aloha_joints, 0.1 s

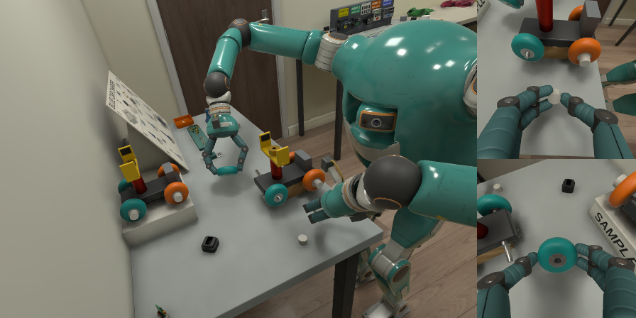R joints 121 75 -99 110 111 -39 75, 536 -105 72, 22 52 -82, 92 -40 0, 53, tips 0 -35 145, 12 34 146, -12 35 147. L joints 70 86 -46 124 116 -55 47, 409 142 56, 0 -66 -76, -100 1 0, 9, tips 0 13 144, 12 -13 146, -12 -13 146. Torso joints 411. Base. Camera 679 493 489, -24 -80 -54, -91 38 -16
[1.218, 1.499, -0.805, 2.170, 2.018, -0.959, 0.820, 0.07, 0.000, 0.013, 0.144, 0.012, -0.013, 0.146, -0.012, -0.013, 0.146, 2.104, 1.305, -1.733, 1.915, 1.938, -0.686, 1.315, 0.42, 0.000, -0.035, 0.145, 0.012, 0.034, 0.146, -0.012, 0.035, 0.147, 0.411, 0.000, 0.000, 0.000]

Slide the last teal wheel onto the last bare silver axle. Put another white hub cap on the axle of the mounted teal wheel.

[1.102, 1.469, -0.752, 2.091, 2.162, -0.880, 0.617, 0.00, 0.000, 0.003, 0.139, 0.012, -0.004, 0.143, -0.012, -0.005, 0.142, 1.955, 1.399, -1.639, 1.964, 2.059, -0.577, 1.073, 0.30, 0.000, -0.021, 0.142, 0.012, 0.025, 0.144, -0.012, 0.023, 0.144, 0.412, 0.000, 0.000, 0.000]
